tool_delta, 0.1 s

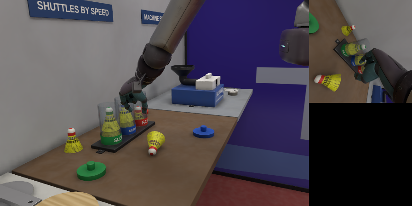R -69 232 814, 17 89 43, -91 -3 41, 22, tips 15 21 124, 15 72 125, 6 44 74, -10 40 66, -21 39 59. Base. Camera 1172, -1 25 97, 100 4 0

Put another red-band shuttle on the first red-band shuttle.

R548453518492485486501t500500500i500500500m500500500r500500500l500500499 B500500500
